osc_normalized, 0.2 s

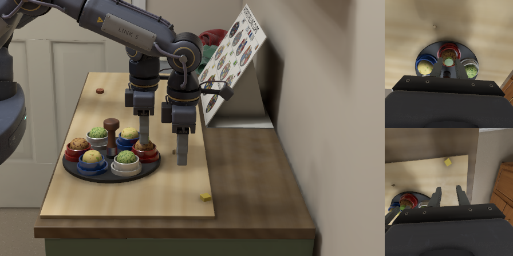R 587 -341 117, -1 0 -100, -1 -100 0, 37. L 505 -159 80, 0 0 -100, -1 -100 0, 31. Base. Camera 532 -1518 682, 6 92 -39, 100 -5 3

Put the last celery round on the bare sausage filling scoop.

[0.000, 0.000, 0.000, 0.000, 0.000, 0.000, 0.33, 0.000, 0.002, 0.019, 0.000, 0.000, 0.000, 0.44, 0.000, 0.000, 0.000]
